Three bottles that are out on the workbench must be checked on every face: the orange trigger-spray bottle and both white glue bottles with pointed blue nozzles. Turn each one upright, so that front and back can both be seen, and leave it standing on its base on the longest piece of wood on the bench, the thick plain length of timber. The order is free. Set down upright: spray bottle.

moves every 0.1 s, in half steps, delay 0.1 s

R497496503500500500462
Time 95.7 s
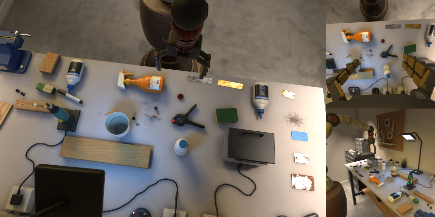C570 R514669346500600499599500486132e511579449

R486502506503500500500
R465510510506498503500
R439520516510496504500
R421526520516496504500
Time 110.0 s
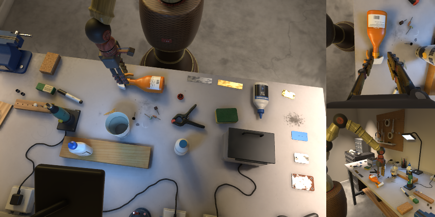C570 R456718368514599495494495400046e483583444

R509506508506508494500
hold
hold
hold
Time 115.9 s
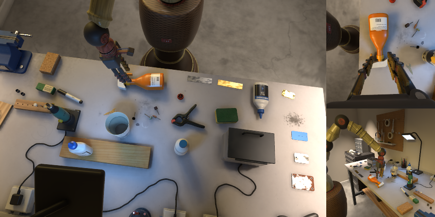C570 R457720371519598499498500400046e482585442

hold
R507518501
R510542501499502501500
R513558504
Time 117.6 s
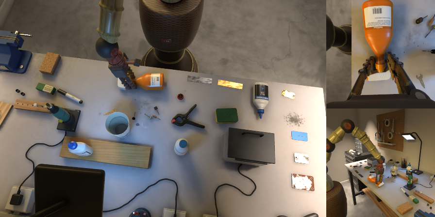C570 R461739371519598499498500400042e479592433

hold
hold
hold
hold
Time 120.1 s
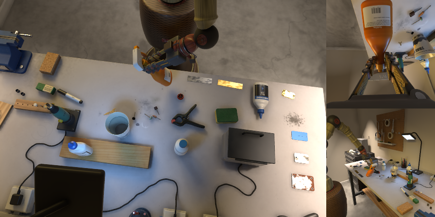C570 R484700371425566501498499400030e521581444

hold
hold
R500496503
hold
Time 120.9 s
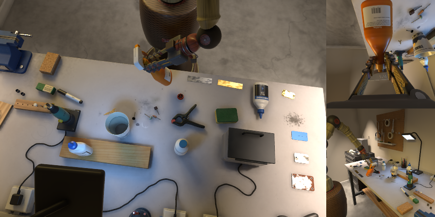C570 R484699371424565501498499400030e521581444

hold
R503476492494496500500
R507458479487494504500
R513444459480490509500
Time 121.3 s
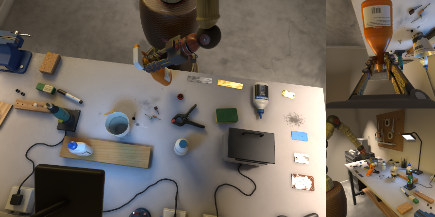C570 R484698370424565499500498400030e521581445

R514444441476486513500
R515444419472482514500
R514446404470482513500
R508448395472484511500
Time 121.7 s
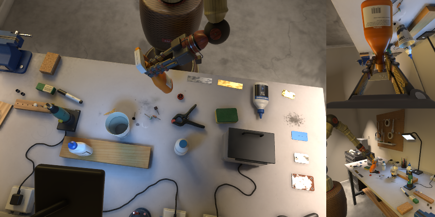C570 R487687358419556482509481402030e523580447

R501452394473486513500
R494458393475486514500
R488462393476486513500
R478462394479486513500e500530443
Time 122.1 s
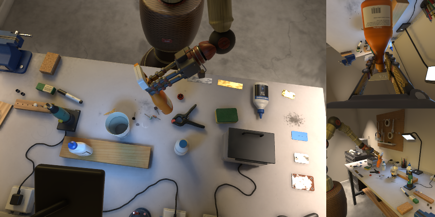C570 R488678335417542464521465409030e525584440

R469464395480486514500
R460468398483484517500
R450474403487484518500
R436476408492486520500
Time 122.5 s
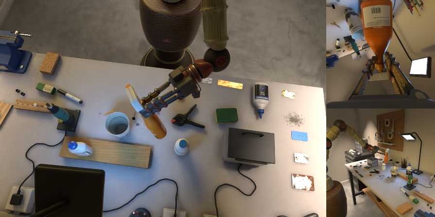C570 R483672312417528451534456417030e523591429

R425480417496486521500
R413488428503484525500
R406498441510482527500
R408514459516482527500
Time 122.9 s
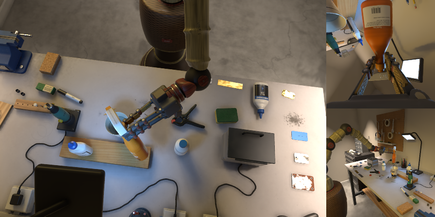C570 R468669293419513443549461422030e517599419

R416530476520484525500
R433546490523486523500
R449554500523486520500
R465560504520488517500
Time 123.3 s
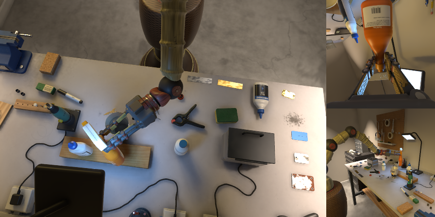C570 R451675286424507435563482425030e507605414

R477562506516492513500
R487558504510496507500
R493552504506496503500
R497544506
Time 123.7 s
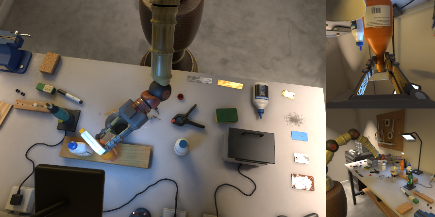C570 R446689286428508431569497428030e503611410

R497532506
R499522504
R499516504
R499506504500500503500
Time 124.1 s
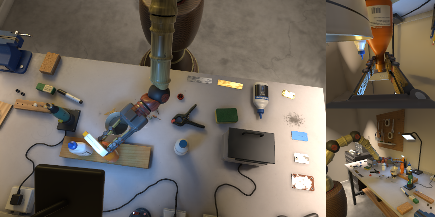C570 R446697286429509430570498428030e502615407

hold
hold
hold
R497502503
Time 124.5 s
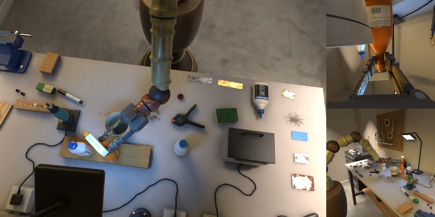C570 R446698286429508430570498428030e502616407

R497504503500500500516
hold
hold
R497506503
hold
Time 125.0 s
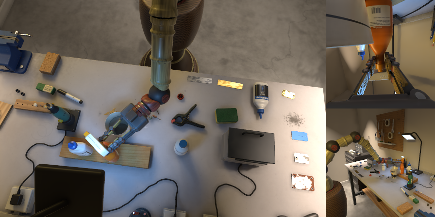C570 R446698286429508430570498428030e502617407

hold
hold
hold
hold
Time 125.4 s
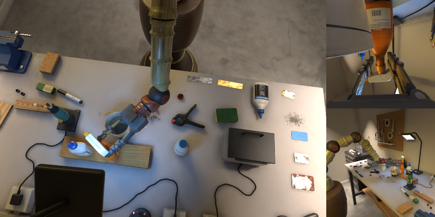C570 R446700286429508430570498428046e502617406

R499496501
hold
hold
hold
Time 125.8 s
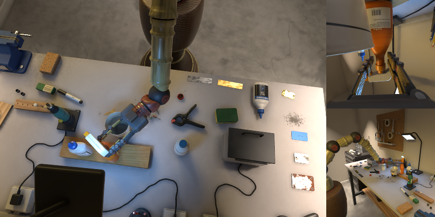C570 R446699286429508430570498428046e502617406

hold
hold
R497496503
R497494503
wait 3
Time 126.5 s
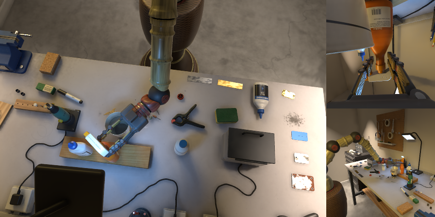C570 R446699286429508430570498428046e502617406

R513496518
R531492537
R553488555501500501500
R567486561506502500500
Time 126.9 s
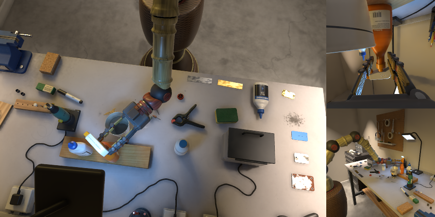C570 R449699289429508430570498428046e504615408

R579492562516504499500
R591494556527504496500
R598500549534502494500
R601500546535500490540
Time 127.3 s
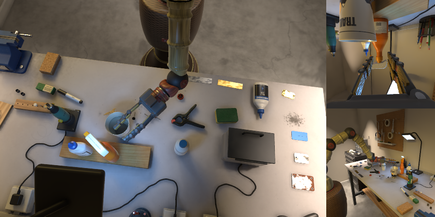C570 R465698302428516433569505428046e513606416

R601502543534496486540
R602502542534494483540
R602506542535492481540
R602506539534492480540
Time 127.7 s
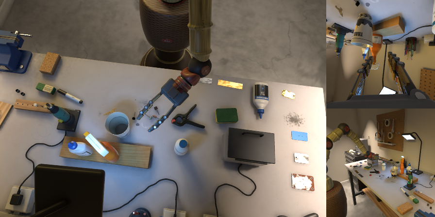C570 R487699311432538438572517432053e522596425

R603506538532492479534
R606506535532492479500
R608508536534492480500
R609510535534492480500
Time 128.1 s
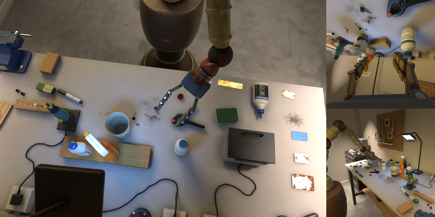C570 R509701319442561446578522441087e528589432

R608510534532492479500
R608508534532492479500
R608508534532490479500
R609510532532490479500
